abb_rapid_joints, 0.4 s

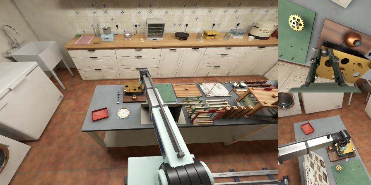R joints -7 85 149 150 0 -85 -14, 800 93 109, 0 0 -100, -36 93 0, 23. Torso joints 711. Base. Head -2 48. Camera 34 167 900, 67 -3 -74, -4 -100 0
MoveAbsJ [-7.0,85.1,148.9,149.8,0.1,-85.2,-14.2], vmax, fine, tool0;
g_MoveTo 22.8;
Set_torso [711.0];
Set_base [0.0,0.0,0.0];
Set_head [-2.5,47.6];

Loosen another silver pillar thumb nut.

MoveAbsJ [-7.1,85.1,148.9,149.7,-0.1,-85.2,-76.4], vmax, fine, tool0;
g_MoveTo 0.3;
